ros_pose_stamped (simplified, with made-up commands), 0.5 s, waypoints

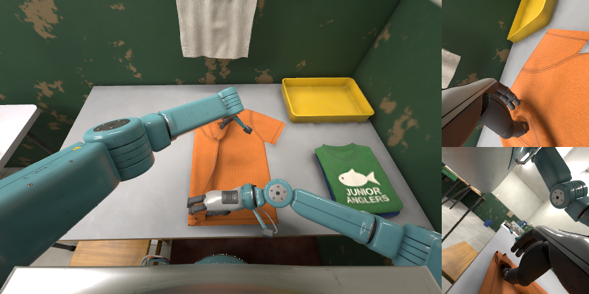R 286 55 36, -1 56 -83, 1 83 56, 37, tips 15 21 124, 21 73 125, 4 73 125. L 617 -17 43, 10 29 -95, -92 39 3, 37, tips 15 -21 124, 21 -73 125, 4 -73 125. Base. Head 0 56. Camera 131 0 593, 56 0 -83, 0 -100 0
right_pose: {position: {x: 0.2856, y: 0.0554, z: 0.0362}, orientation: {x: -0.004, y: -0.956, z: -0.292, w: 0.007}}
right_gripper: {position: 0.0370}
right_thumb: {thumb_x: 0.0150, thumb_y: 0.0208, thumb_z: 0.1239}
right_index: {index_x: 0.0209, index_y: 0.0730, index_z: 0.1251}
right_middle: {middle_x: 0.0040, middle_y: 0.0727, middle_z: 0.1253}
left_pose: {position: {x: 0.6174, y: -0.0167, z: 0.0427}, orientation: {x: -0.543, y: 0.825, z: 0.097, w: 0.122}}
left_gripper: {position: 0.0371}
left_thumb: {thumb_x: 0.0149, thumb_y: -0.0206, thumb_z: 0.1242}
left_index: {index_x: 0.0211, index_y: -0.0726, index_z: 0.1253}
left_middle: {middle_x: 0.0040, middle_y: -0.0729, middle_z: 0.1251}
base: {forward: 0.0000, left: 0.0000, turn_left: 0.000}
head: {pan: -0.001, tilt: 0.978}

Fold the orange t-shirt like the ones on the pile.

right_pose: {position: {x: 0.2886, y: -0.0239, z: 0.0679}, orientation: {x: -0.066, y: -0.964, z: -0.258, w: 0.011}}
right_gripper: {position: 0.0371}
right_thumb: {thumb_x: 0.0152, thumb_y: 0.0209, thumb_z: 0.1239}
right_index: {index_x: 0.0216, index_y: 0.0731, index_z: 0.1250}
right_middle: {middle_x: 0.0041, middle_y: 0.0736, middle_z: 0.1254}
left_pose: {position: {x: 0.6102, y: -0.0366, z: 0.0923}, orientation: {x: -0.536, y: 0.834, z: 0.083, w: 0.098}}
left_gripper: {position: 0.0374}
left_thumb: {thumb_x: 0.0148, thumb_y: -0.0204, thumb_z: 0.1247}
left_index: {index_x: 0.0211, index_y: -0.0724, index_z: 0.1253}
left_middle: {middle_x: 0.0039, middle_y: -0.0732, middle_z: 0.1250}
base: {forward: -0.0002, left: 0.0000, turn_left: 0.000}
